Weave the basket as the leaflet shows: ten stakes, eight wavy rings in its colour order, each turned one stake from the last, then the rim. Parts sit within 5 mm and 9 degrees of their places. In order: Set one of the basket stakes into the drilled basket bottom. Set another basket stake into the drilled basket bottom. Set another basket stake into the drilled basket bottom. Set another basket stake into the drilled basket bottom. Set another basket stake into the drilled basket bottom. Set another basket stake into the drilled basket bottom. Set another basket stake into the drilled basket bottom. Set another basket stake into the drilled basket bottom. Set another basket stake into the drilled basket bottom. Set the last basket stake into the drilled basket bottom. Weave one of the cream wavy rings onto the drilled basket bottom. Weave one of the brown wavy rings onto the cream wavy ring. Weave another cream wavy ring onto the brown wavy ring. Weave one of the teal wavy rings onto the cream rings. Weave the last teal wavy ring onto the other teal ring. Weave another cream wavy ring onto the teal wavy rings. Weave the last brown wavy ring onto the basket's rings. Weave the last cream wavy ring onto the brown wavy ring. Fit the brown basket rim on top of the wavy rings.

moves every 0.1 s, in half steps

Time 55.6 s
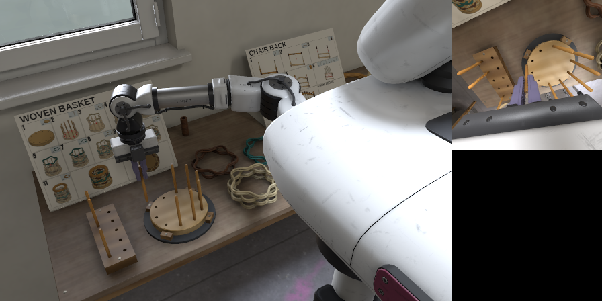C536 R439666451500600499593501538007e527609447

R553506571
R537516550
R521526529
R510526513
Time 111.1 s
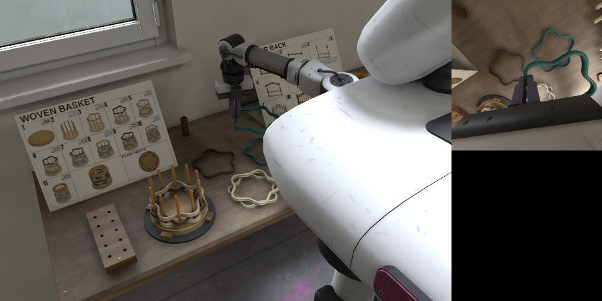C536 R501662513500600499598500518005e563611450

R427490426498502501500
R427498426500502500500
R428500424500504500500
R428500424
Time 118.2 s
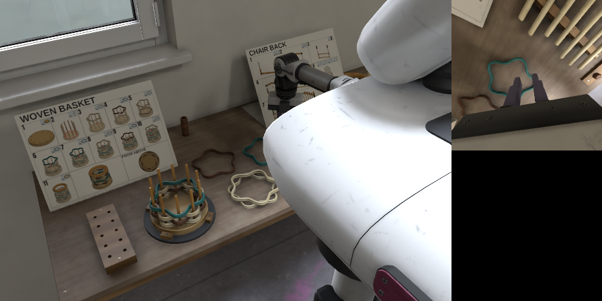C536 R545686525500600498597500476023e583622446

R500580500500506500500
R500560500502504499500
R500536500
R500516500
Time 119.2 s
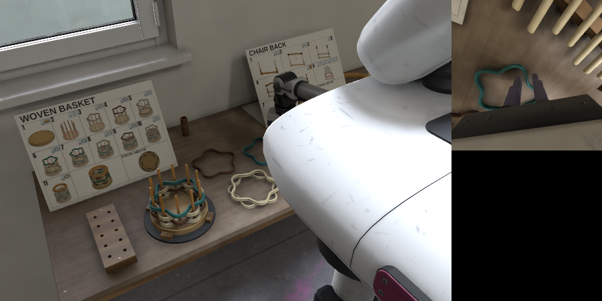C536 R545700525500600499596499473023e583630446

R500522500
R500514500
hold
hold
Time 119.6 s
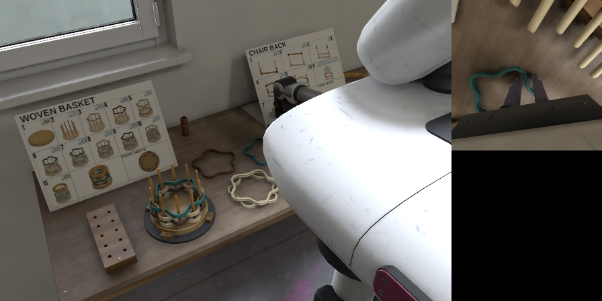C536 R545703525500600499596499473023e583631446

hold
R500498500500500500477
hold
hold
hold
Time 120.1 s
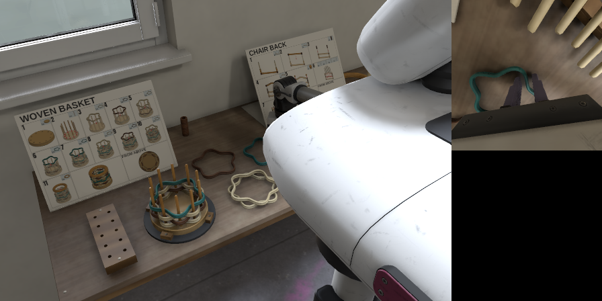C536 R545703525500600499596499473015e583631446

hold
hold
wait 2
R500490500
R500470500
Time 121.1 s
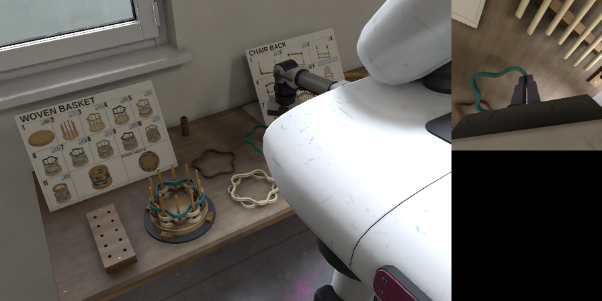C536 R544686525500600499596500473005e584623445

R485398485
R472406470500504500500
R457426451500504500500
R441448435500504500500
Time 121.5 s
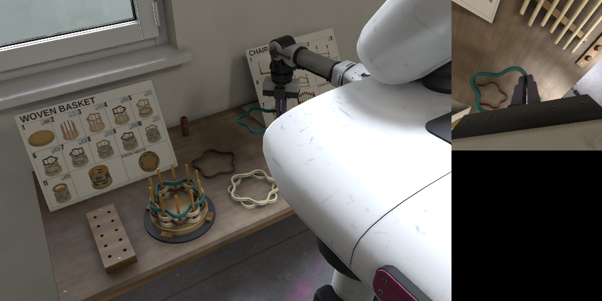C536 R539666519500600499595500470005e586612443

R431472426498504501500
R427488422
R427498419498502501500
R427500419498502501500
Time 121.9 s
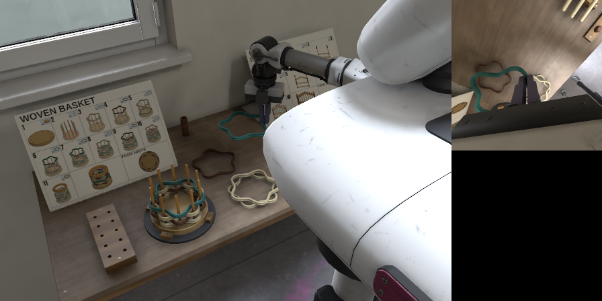C536 R523662502501600499595499468005e588608442

R426500420498504501500
R426500420
R426502420
R427502419499502503500
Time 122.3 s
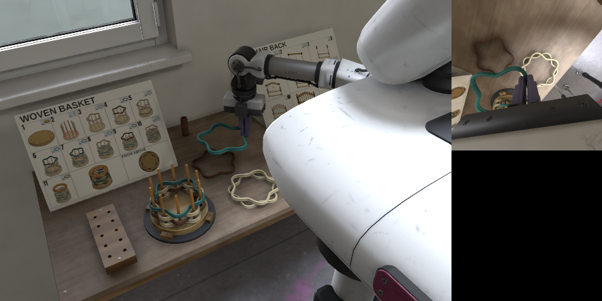C536 R508662485501600499594499466005e585606442

R427500419
R426498420500504500500
R426500420
R427500419498502501500
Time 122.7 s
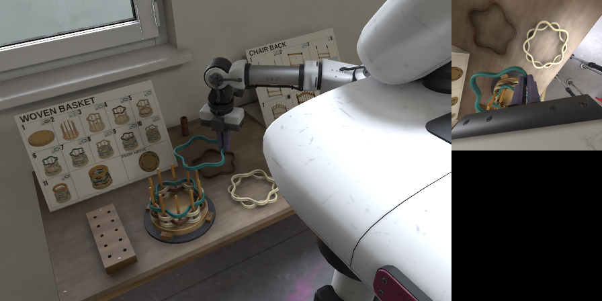C536 R492662468501600499593499464005e577604445

R428500421498502501500
R431502426
R446508441501502502500
R465516462
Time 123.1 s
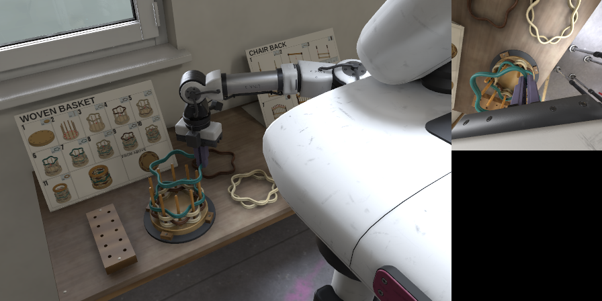C536 R478663453500600499593499463005e566603447

R483516482
R493510492498500501500
hold
hold
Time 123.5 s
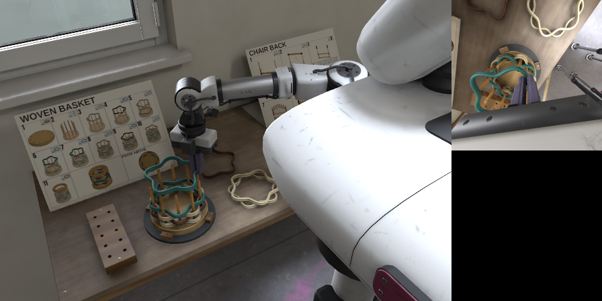C536 R475665451500600499593500462005e565604448

hold
R500508500
R498516501
R497522499
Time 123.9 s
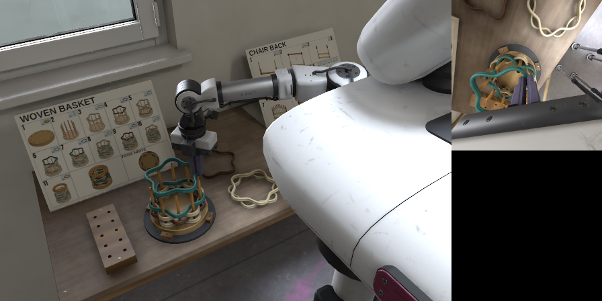C536 R475667451500600499593500462005e564604448

R500524500500502500500
R500530500
R500538500500500500500
R500546500
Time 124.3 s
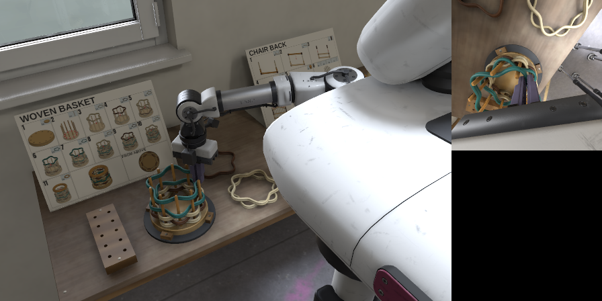C536 R475674451500600498592499462005e564607449

R500548500
R500538500
R500526500
R502514499
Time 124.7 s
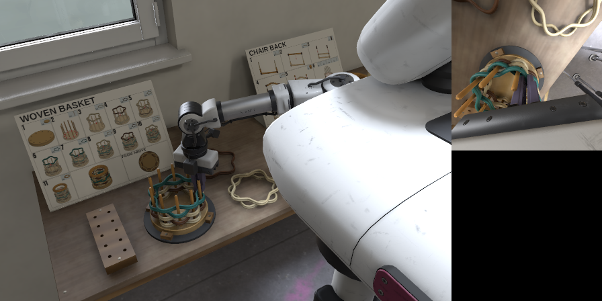C536 R475682451500600498592499462005e564611449

R500504500
hold
R500500500
R500500500500500500518
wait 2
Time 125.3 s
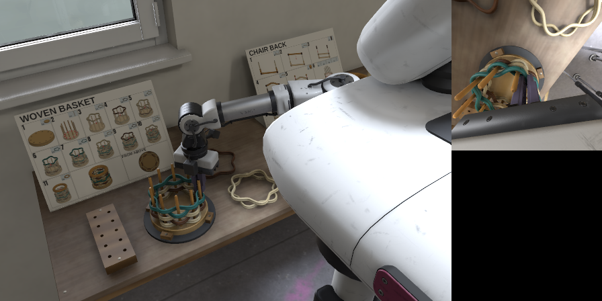C536 R475682451500600498592499462005e564612450

hold
hold
hold
R500496500
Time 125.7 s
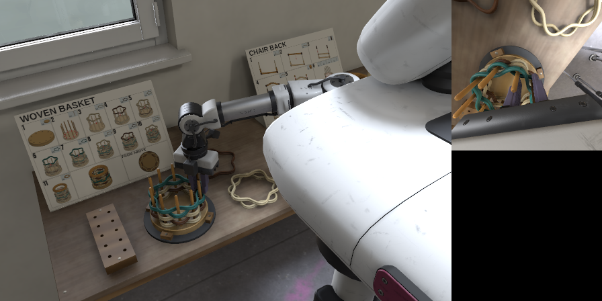C536 R475682451500600498592499462023e564612450

R500478500
R500456500
R500430500
R501416502500498500500
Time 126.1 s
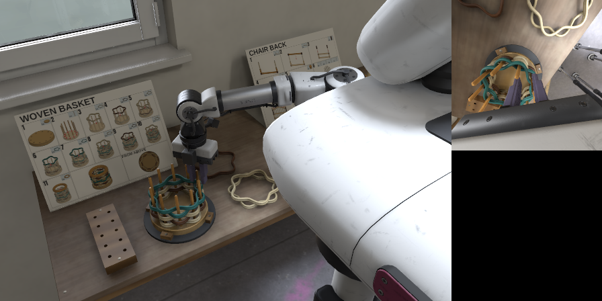C536 R475670451500600499593500462023e564607449

R508424510500492500500
R520444523500484500500
R538470543499478498500
R555490561500476500500
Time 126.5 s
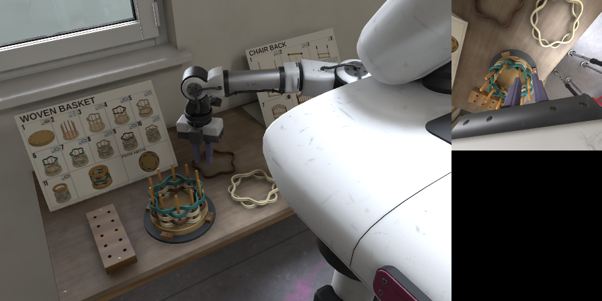C536 R481660457500600498597500474023e568603447

R566506573500472500500
R568516577500470500500
R560536567499468498500
R548560553502466499500
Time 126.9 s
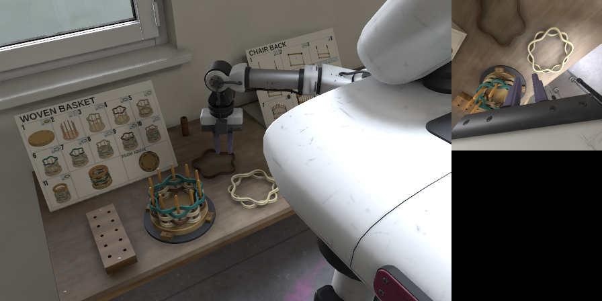C536 R495666472500600498600500497023e579608445

R532580537502466499500
R519592522500470500500
R510594510500474500500
R504590503500478500500
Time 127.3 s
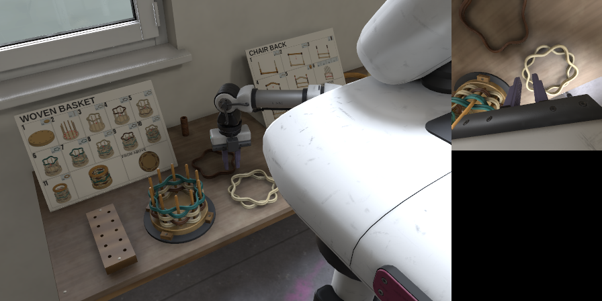C536 R498685476500600498598500518023e582618446

R500570500500486500500
R500548500500492500500
R500524500
hold
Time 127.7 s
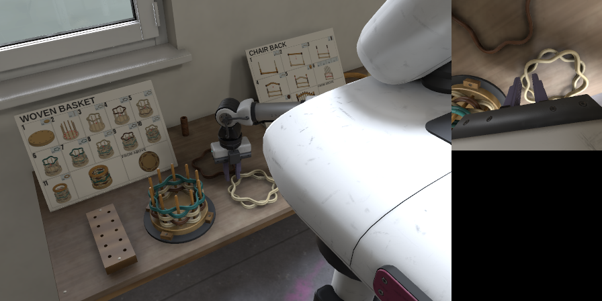C536 R498694476500600498597500523023e581624446

hold
hold
R502512499
R503524496
R503528496
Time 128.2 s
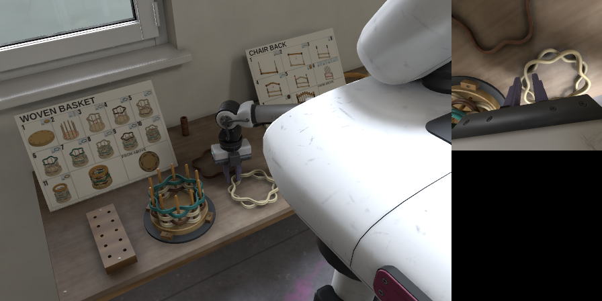C536 R499696476500600498597500523023e581625446

R502522499
R500514500
hold
hold
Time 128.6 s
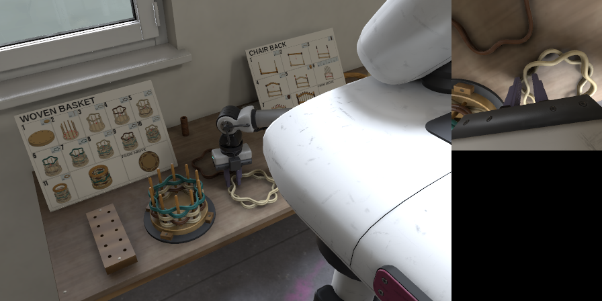C536 R499700476500600498597500523023e581627446

hold
R500500500502500499477
hold
hold
hold
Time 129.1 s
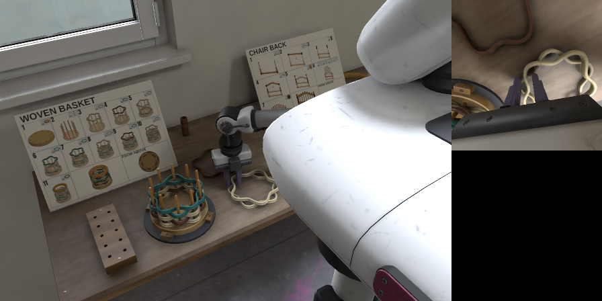C536 R499700476501600499597500523023e581626447

hold
hold
hold
hold
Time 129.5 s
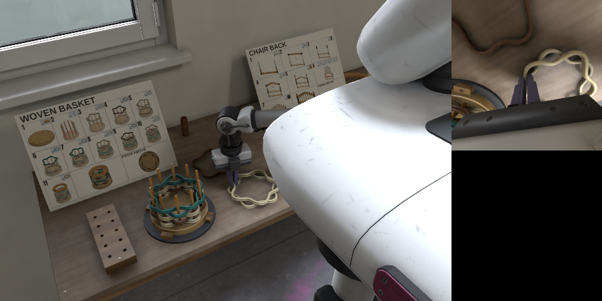C536 R499700476501600499597500523005e581626447

R500488500
R500468500
R500442500500502500500
R500416500498504501500
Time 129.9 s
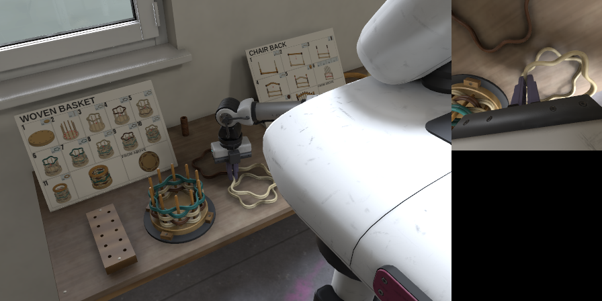C536 R499691476500600499597500522005e582623446

R495400498498504501500
R485396494500504500500
R468402488500504500500
R447414479500506500500
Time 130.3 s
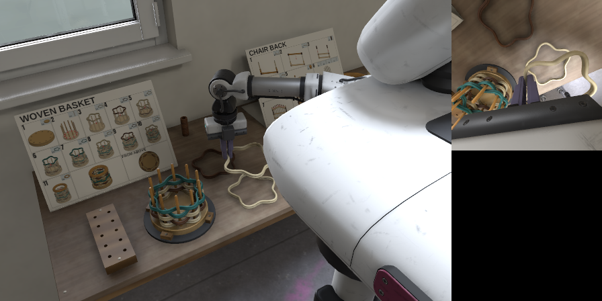C536 R494669474500600499598500519005e580612446

R426436470500506500500
R410460466500504500500
R402480463500504500500
R400494460500504500500
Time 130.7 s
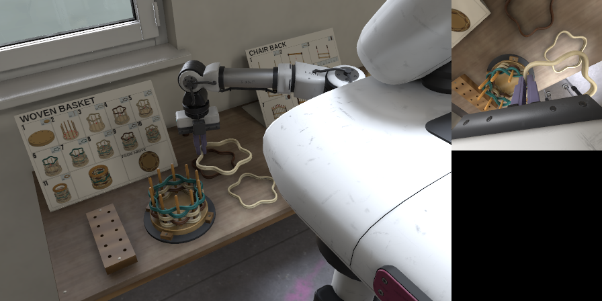C536 R475662467500600498599500516005e564607448

R400500460500504500500
R398500461501504502500
R401500462501504502500
R406502463
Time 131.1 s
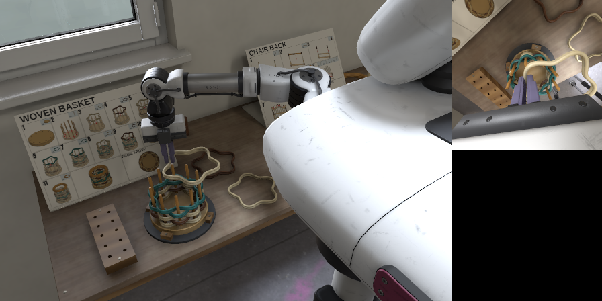C536 R453662458500600498599500513005e544606449

R423508469500502500500
R450516480
R476518490
R492510498
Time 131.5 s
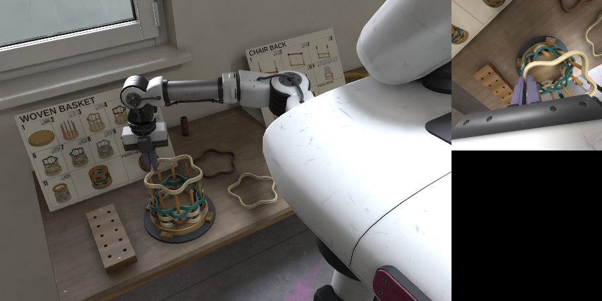C536 R444665455501600498599500512005e532608448

R497502499501500502500
hold
hold
R502506499
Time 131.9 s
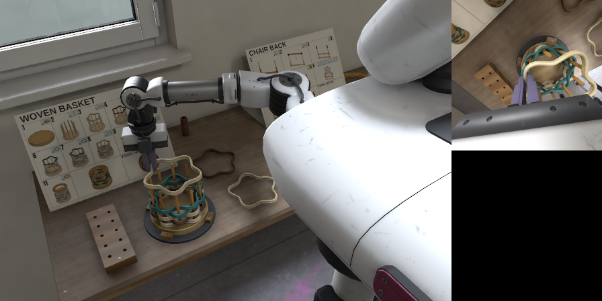C536 R444665455500600499599500512005e533608448

R502512499
R500518500
R500522500
R500526500
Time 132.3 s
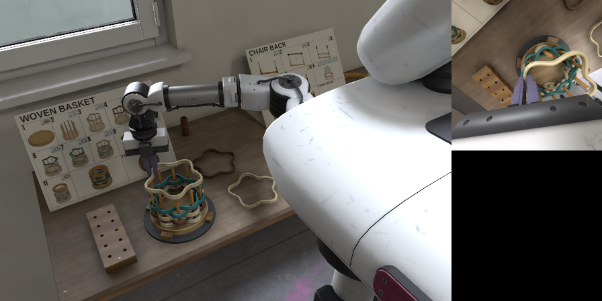C536 R444669455500600499599500512005e533610448

R500528500
R500536500
R500540500
R500536500
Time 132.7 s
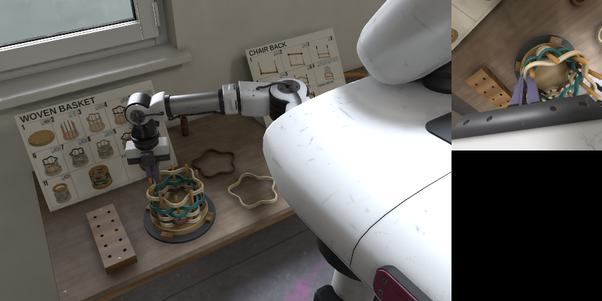C536 R444676455500600499599500512005e533613449

R502526499
R502512499
hold
hold
R500500500500498500518
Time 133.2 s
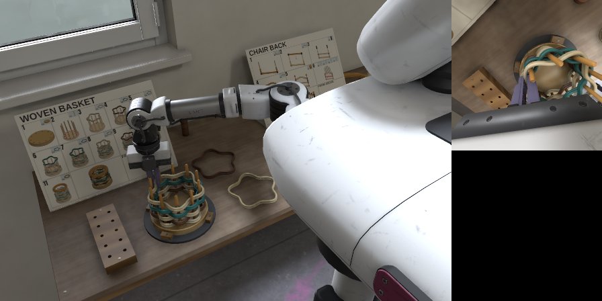C536 R444679455500600499599500512005e533615449

hold
R500500500500500500500
hold
hold
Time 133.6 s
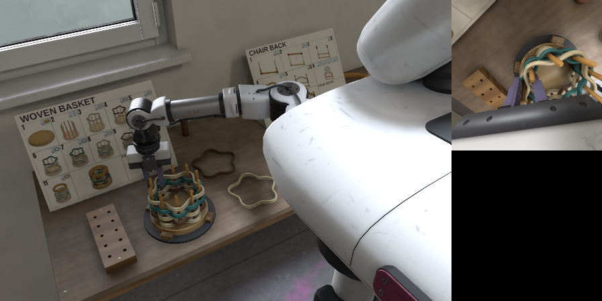C536 R444679455500600499599500512023e533615449

hold
R498488501
R498468501
R500446500
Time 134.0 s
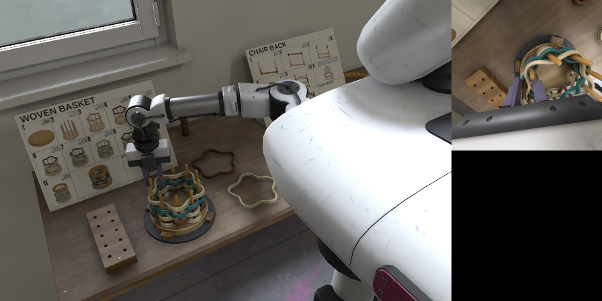C536 R444676455500600499599500512023e533614449

R502428499500502500500
R509428509500504500500
R521444521500506500500
R536468540499508498500
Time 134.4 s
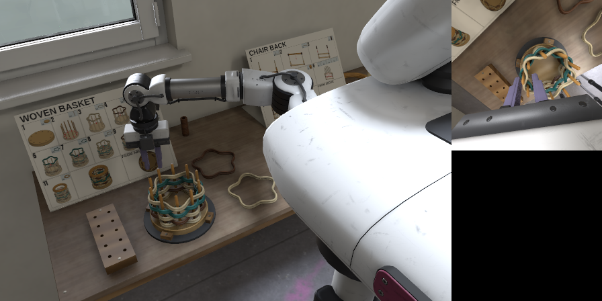C536 R446662457500600499599500510023e535607448

R554488557499508498500
R567498570500508500500
R573500574500510500500
R574500575500510500500
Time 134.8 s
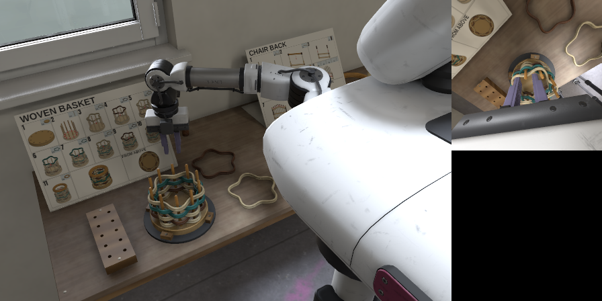C536 R459660470500600499600500503023e546606449

R574500575500510500500
R573500578500510500500
R573500578499510498500
R575502577501510497500
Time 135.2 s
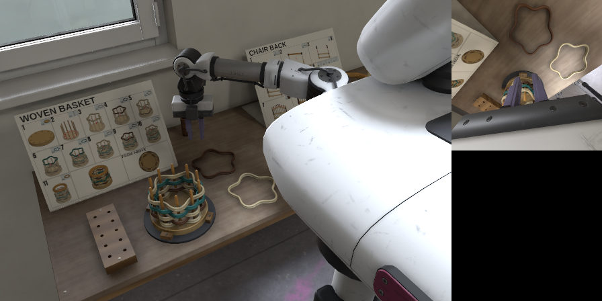C536 R475660486500600498600500496023e556607449

R574502575502510499500
R573510574500512500500
R571522575500512500500
R562542566502512499500
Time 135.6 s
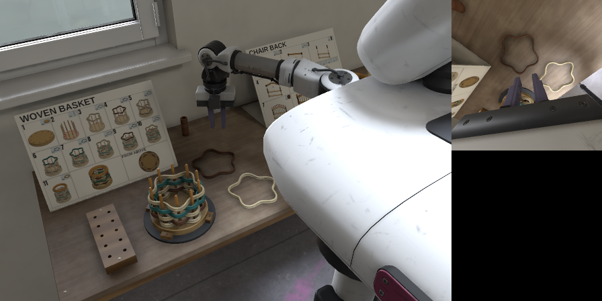C536 R491663502500600498599500488023e562610449

R552562551502512499500
R536578535502512499500
R522590522500512500500
R509594511500510500500
